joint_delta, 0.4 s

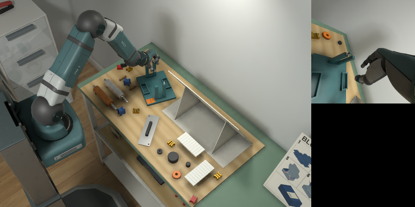R joints -18 45 110 -26 -25, 636 186 156, 33 -16 -93, 77 61 17, 17, tips 15 24 125, 15 69 125, 6 44 74. Torso joints 806. Base. Camera -35 -896 1467, 32 53 -78, 84 -55 -2

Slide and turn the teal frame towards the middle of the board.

R472518482474363500t500500500i499500501m500500499 B500500500
